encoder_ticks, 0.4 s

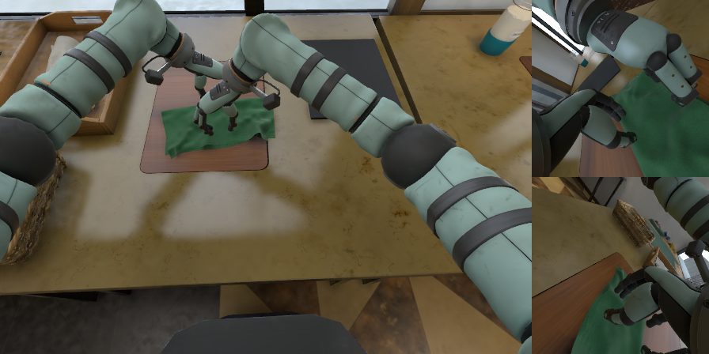R joints 79 17 -43 64 107 -90 -22, 570 69 46, 0 0 -100, -13 99 0, 31, tips 13 18 105, 18 61 105, 4 61 105. L joints 81 31 -45 51 118 -86 -32, 659 79 45, -1 -1 -100, -13 99 -1, 30, tips 13 -18 105, 17 -61 105, 3 -60 105. Torso joints 144. Base. Head -3 46. Camera 207 -4 484, 48 -4 -88, -5 -100 1
2946,2241,1558,2771,3268,1020,1800,31,13,18,105,18,61,105,4,61,105,2964,2405,1537,2632,3386,1074,1680,30,13,-18,105,17,-61,105,3,-60,105,144,0,0,2048,2014,2570

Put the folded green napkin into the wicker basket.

2931,2232,1556,2759,3251,1037,1779,30,13,18,105,18,61,105,3,60,105,2951,2394,1538,2619,3372,1090,1657,30,13,-18,105,17,-60,105,3,-61,105,144,0,0,2048,2015,2570
